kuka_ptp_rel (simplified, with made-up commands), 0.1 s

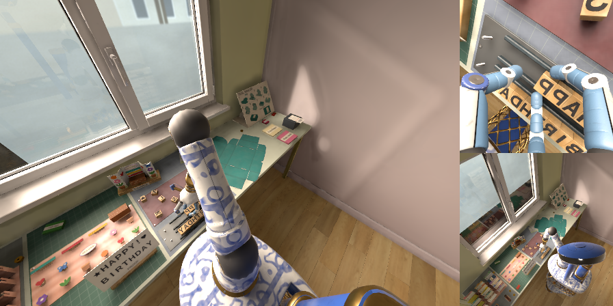R joints 15 35 -4 128 50 36 27, 397 -2 797, 1 44 -90, -2 -90 -44, 42, tips 0 -29 146, 25 15 146, -25 15 146. Torso joints 508. Base. Head -46 44. Camera -3 92 1536, 50 -52 -69, -72 -69 0

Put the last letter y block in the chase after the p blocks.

PTP_REL {A1 -0.36, A2 -0.91, A3 -0.41, A4 0.09, A5 -0.65, A6 0.67, A7 0.86}
GRIP(42.2)
